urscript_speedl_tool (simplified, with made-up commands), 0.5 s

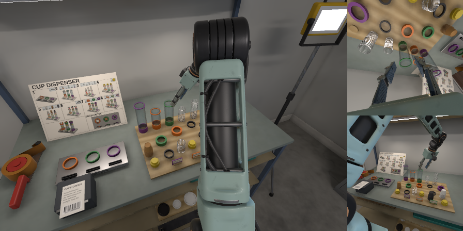R 20 486 696, -39 89 22, -50 -1 -87, 63. Base. Camera 691, 0 65 76, 100 0 0

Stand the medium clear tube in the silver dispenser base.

speedl(in_tool([-0.011, -0.015, 0.047, 0.00, -0.02, -0.01]), a=5)
rq_move(138)
set_base([0.000, 0.000, 0.000])
